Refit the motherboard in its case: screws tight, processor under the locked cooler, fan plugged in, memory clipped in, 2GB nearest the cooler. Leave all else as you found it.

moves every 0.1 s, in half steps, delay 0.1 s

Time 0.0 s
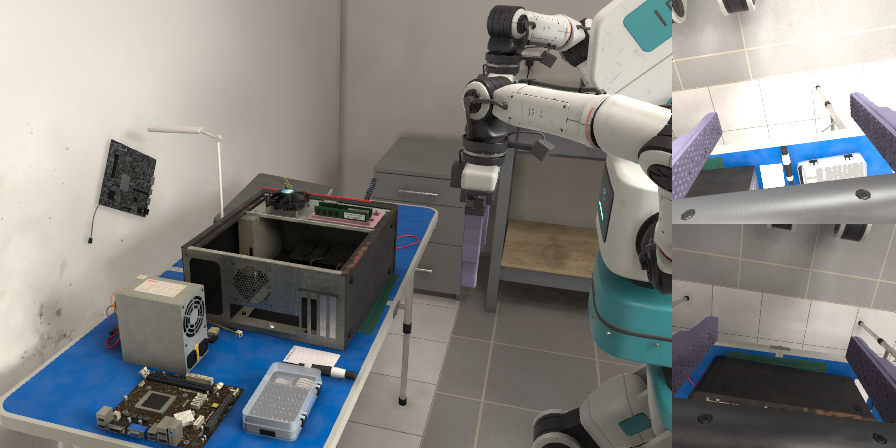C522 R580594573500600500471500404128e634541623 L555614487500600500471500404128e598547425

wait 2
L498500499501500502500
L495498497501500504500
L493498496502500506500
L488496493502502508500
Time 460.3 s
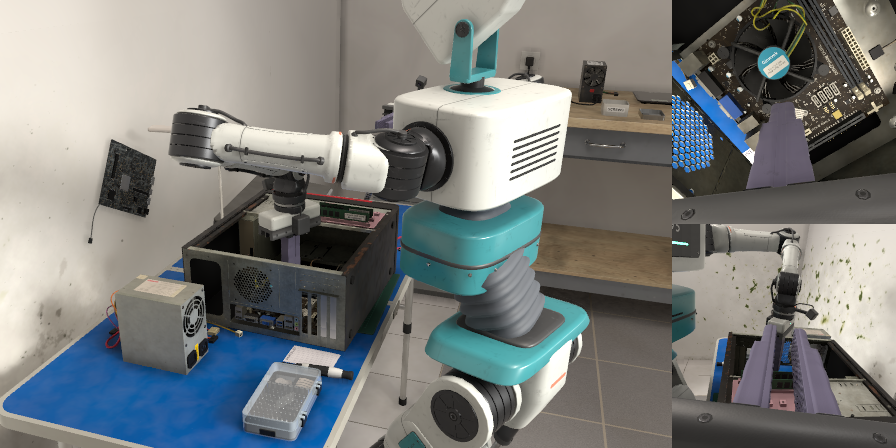C522 R527596647450500413413500550016e619577662 L476662562500600500566500575000e446566499

L496516487500422500500
L496524487498438501500
L498528492498462501500
L499530498500482500500
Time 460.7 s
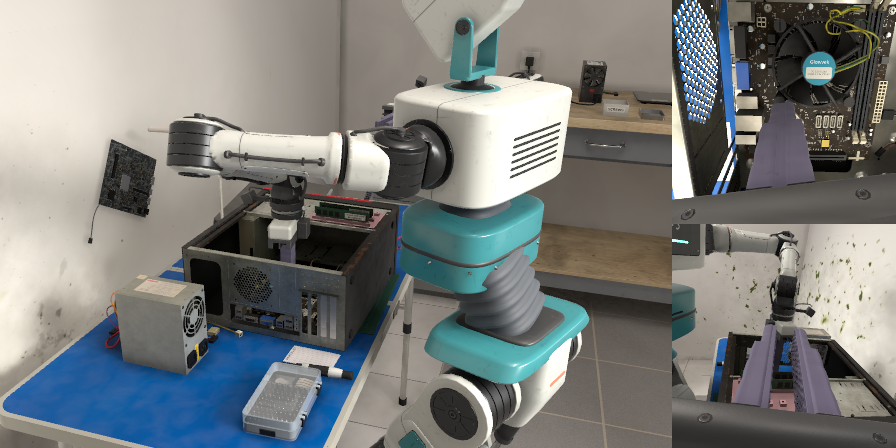C522 R527596647451500413413500549016e619576662 L475665559500600500512500599000e445569496

L500524500
L500516500
L500508500
L500508500500506500500
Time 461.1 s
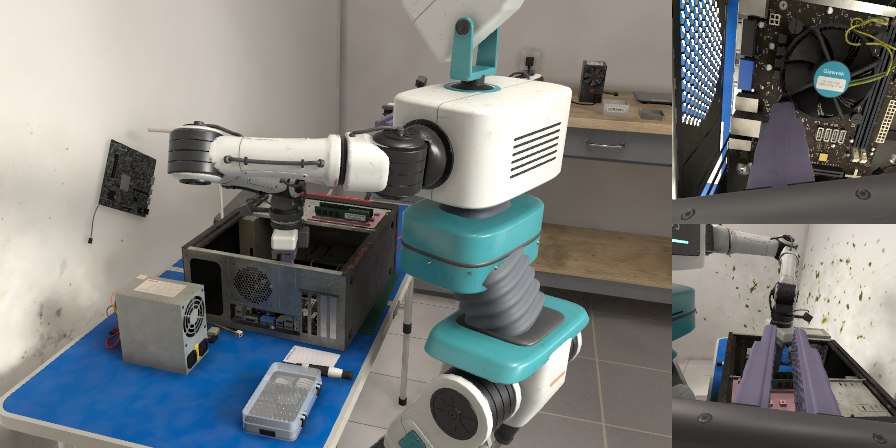C522 R527596647451500413413500549016e619576662 L475670558500600500504500600000e445572497

L499508498500532500500e501494504
L499508496500560500500e500494500
L499508496499572498500e500496500
L498508494499576498500e500496500
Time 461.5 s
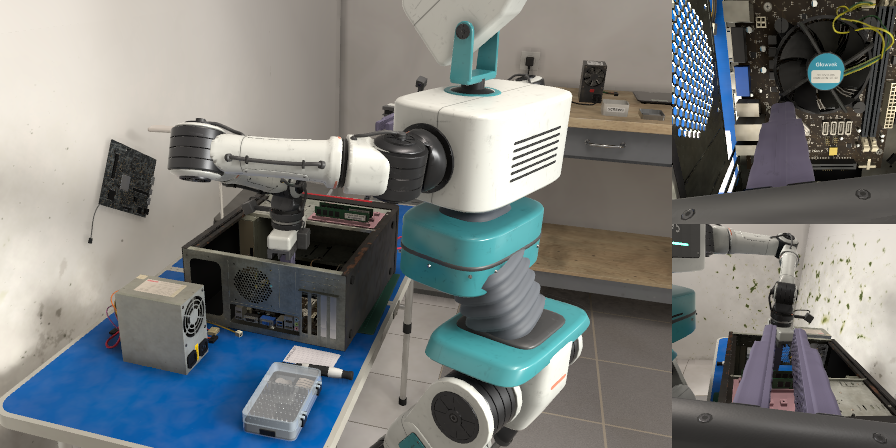C522 R528596647451500413413500549016e619577662 L475670558500600500526500596000e445570497

L496508495500576500500e500494500
L496508495500576500500
L495508497500576500500
L495508497500574500500
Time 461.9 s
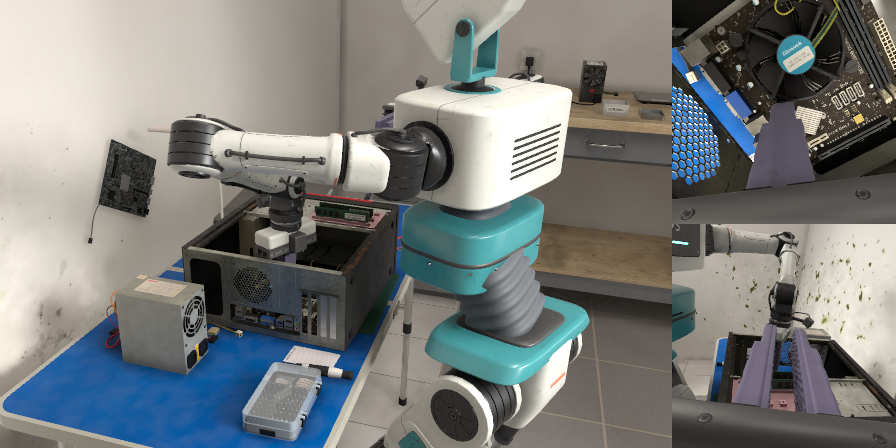C522 R528596647450500413413500550016e619577662 L475670557500600500574500567000e445569497

L495508497500574500500
L493508498500576500500e501494502
L493508498500576500500e502492506
L494508500498570501500e499500502
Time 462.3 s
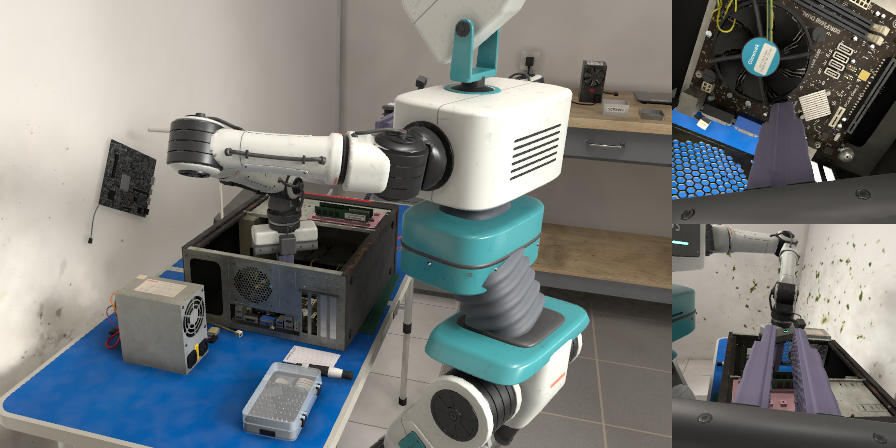C522 R528596647451500413413500549016e619577662 L474670557500600501598500518000e445568496

L496508499498544501500e498508501
L496508499500516500500
hold
hold
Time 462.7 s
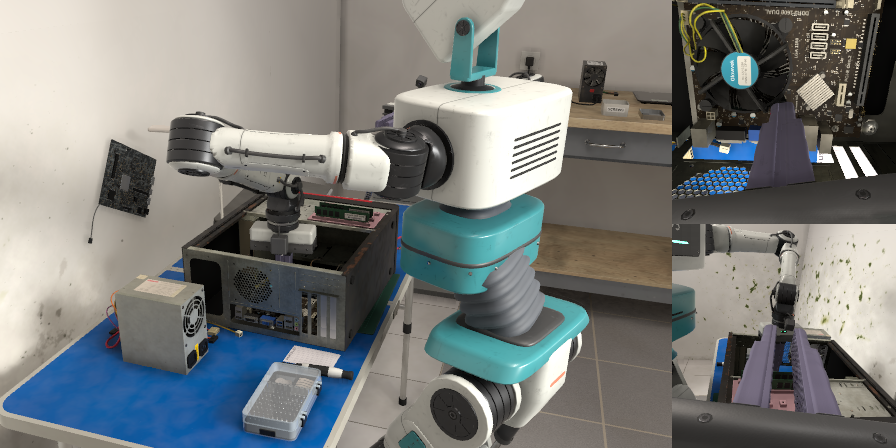C522 R528596647451500413413500549016e619576662 L473670557500600500599500484000e445568496

hold
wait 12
L498498499
L496486499
L489464505500498500500
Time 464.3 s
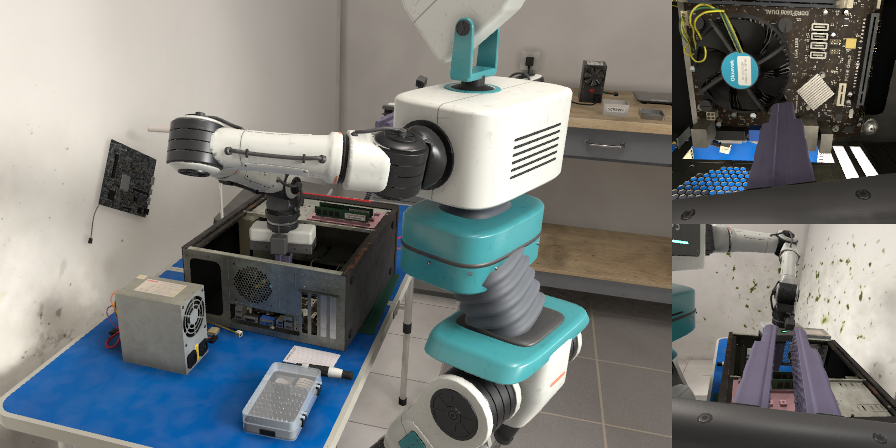C522 R527596647451500413413500549016e619576662 L473670557500600500599500484000e445568496

L476452509500496500500
L451466517500492500500
L430490525500486500500
L432514525500486500500
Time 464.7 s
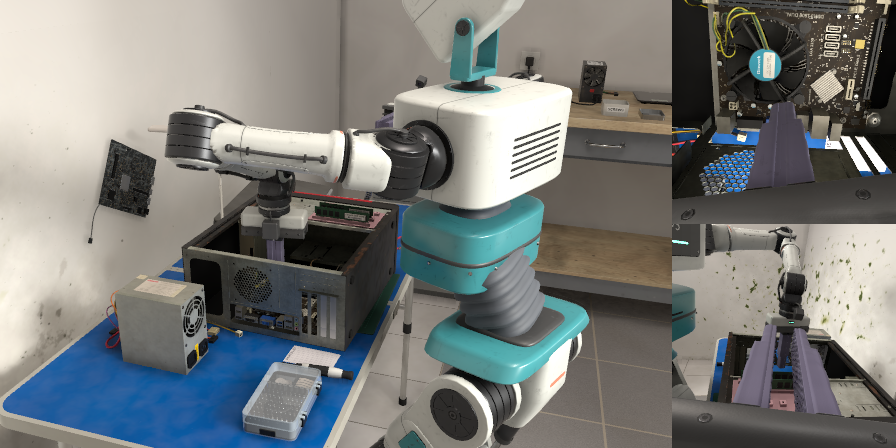C522 R527596647451500413413500549016e619576662 L467662559500600500599500488000e446564493

L447530518500490500500
L469534509
L490532503501498502500
L500524500
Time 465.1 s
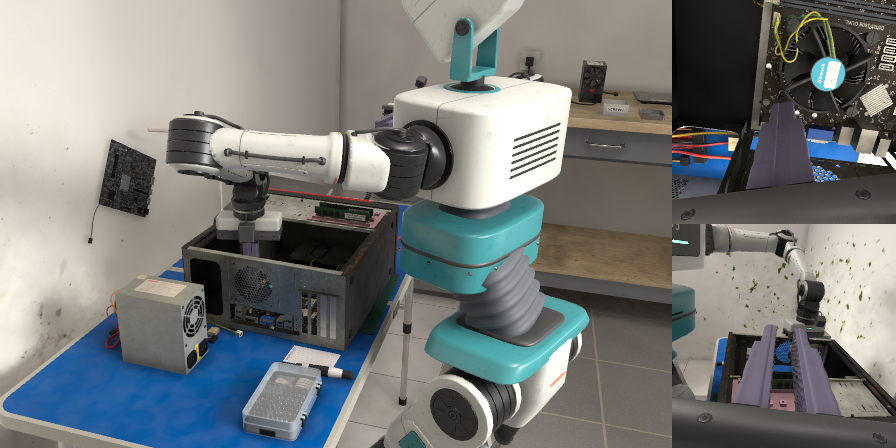C522 R527596647450500413413500550016e619576662 L456667563501600500600499496000e445568495

L501516502
L500510500500500500500
L500508500500504500500e500496508
L498508501500530500500
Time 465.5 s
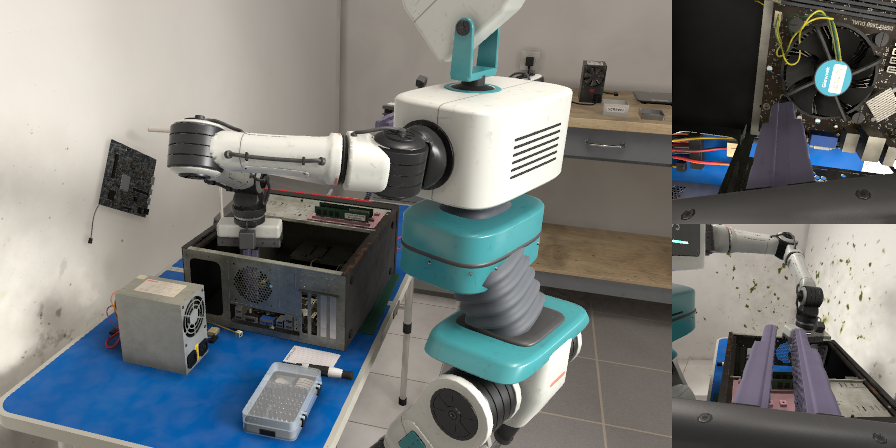C522 R528596647451500413413500549016e619576662 L455670563500600500600500496000e445569496

L496508501500560500500
L496508501500574500500
L496508501500576500500
L497508503500574500500
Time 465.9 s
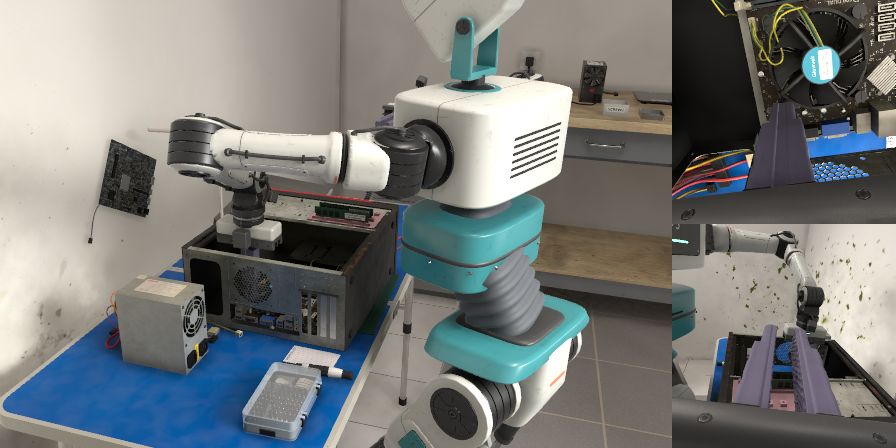C522 R528596647451500413413500549016e619576662 L455670563500600500592500460000e445568497

L497508503500574500500
L497508503500576500500e501498510
L497508503500576500500
L497508505500574500500
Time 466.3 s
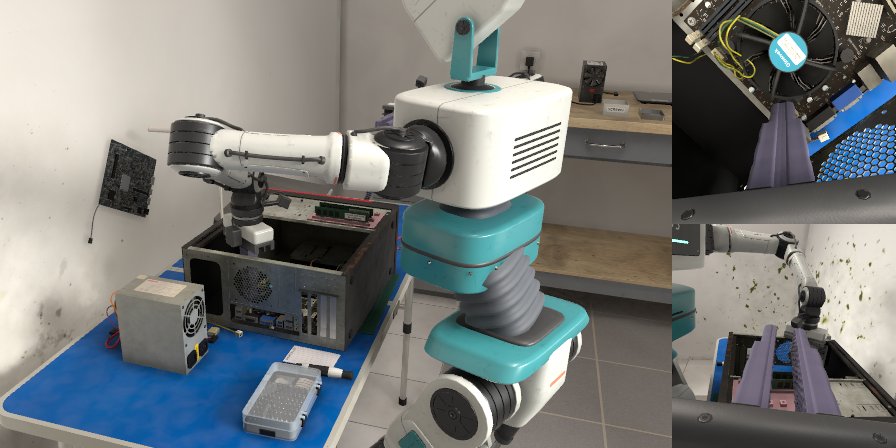C522 R528596647451500413413500549016e619576662 L454670564500600500556500417000e445568497

L499508504500574500500
L499508504500576500500
L499508504500570500500
L499508502500544500500
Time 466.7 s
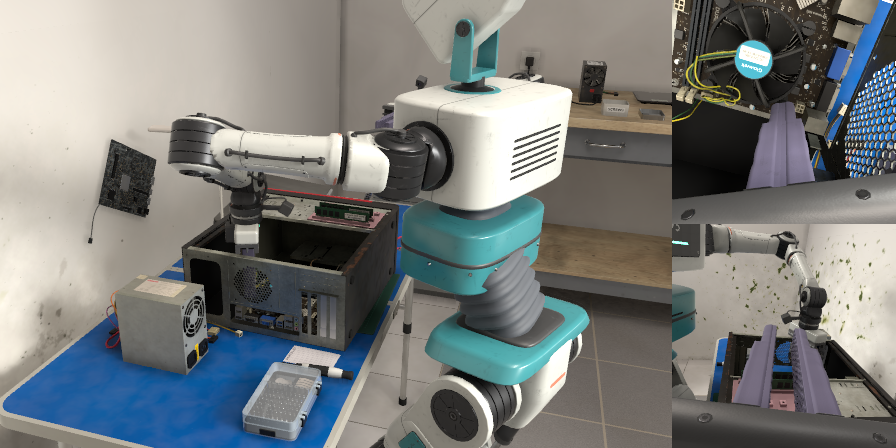C522 R528596647451500413413500549016e619577662 L454670565501600500503500400000e445569498

hold
hold
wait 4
L500498500
L500488500501496502500
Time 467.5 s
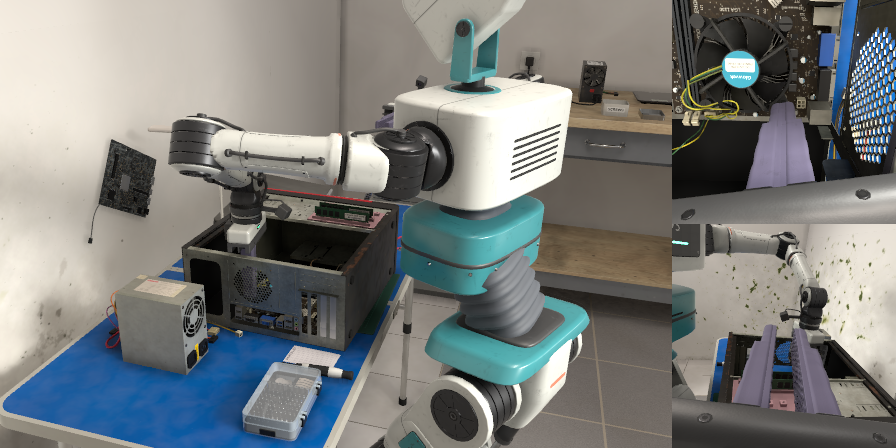C522 R528596647451500413413500549016e619577662 L454670565501600500484500401000e445569499

L500468506501482502500e502480499
L502454512500464500500e502472501
L505466517500438500500e502478508
L506486521500414500500e502492520
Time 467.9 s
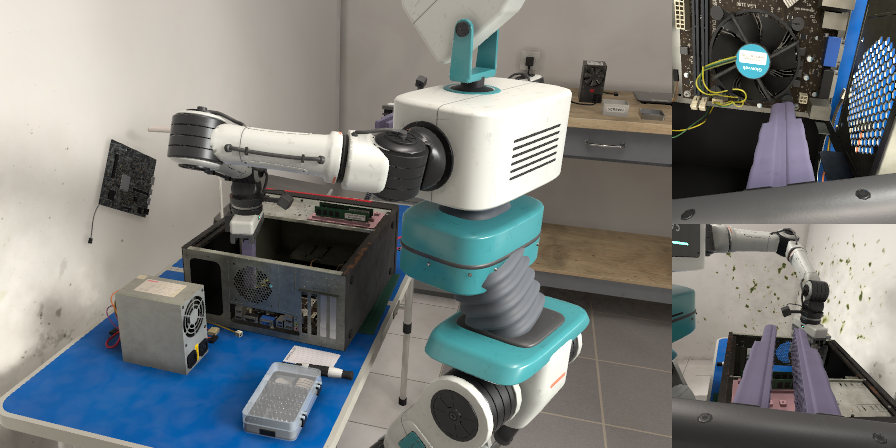C522 R527596647451500413413500549016e619577662 L454664566500600500498500400000e446565498

L506496525500406500500e502498527
L506498527500404500500e502498529
L506498527500404500500e503498530
L505498530500404500500e504494526
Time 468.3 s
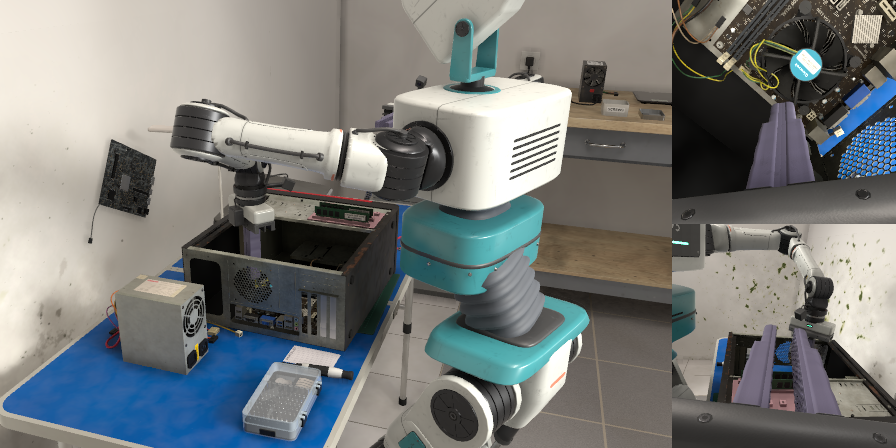C522 R527596647451500413413500549016e619577662 L455662571500600500562500421000e446564504

L507500529502404499500e504496528
L507502529500404500500
L506502527500402500500
L506504527500404500500
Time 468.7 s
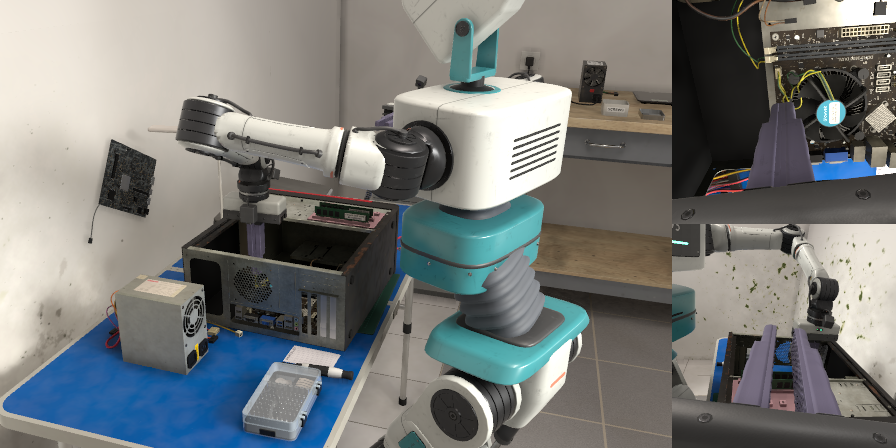C522 R527596647451500413413500549016e619576662 L457662578500600500599500483000e447563510

L506504527500404500500
L506506525501406502500e509492529
L505512524501414502500
L504516520500428500500
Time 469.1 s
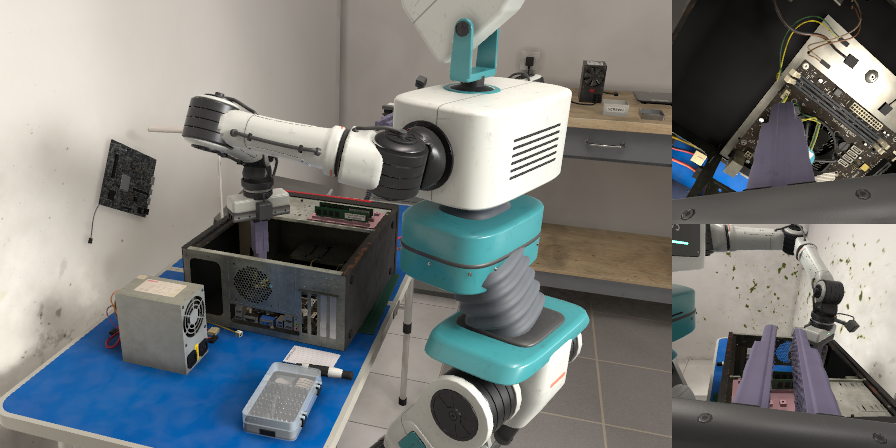C522 R527596647451500413413500549016e619577662 L458663584500600500585500553000e449563517

L503524511500454500500
L501530504500480500500
L500524500500494500500
L500514500
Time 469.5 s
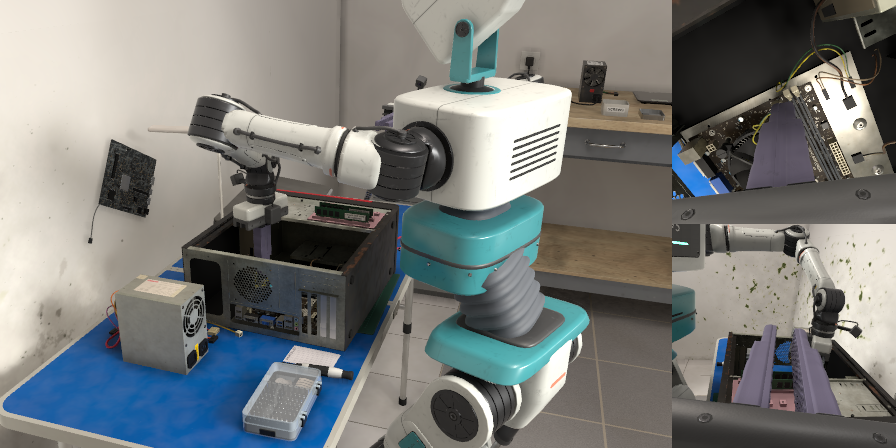C522 R527596647451500413413500549016e619577662 L459668586500600499560500580000e450565521

L502508499
L501504498
L502502493
L502500493
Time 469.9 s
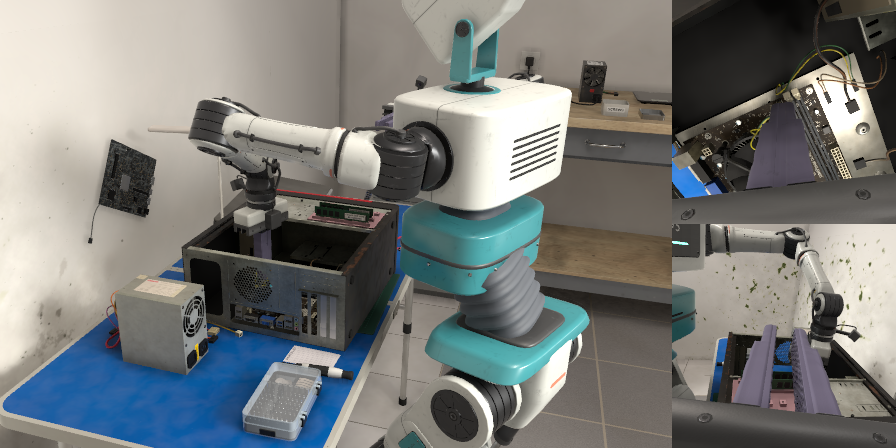C522 R527596647451500413413500549016e619577662 L459670586500600500559500581000e449567521

L502500493
L504500493
L504500493
L502500493
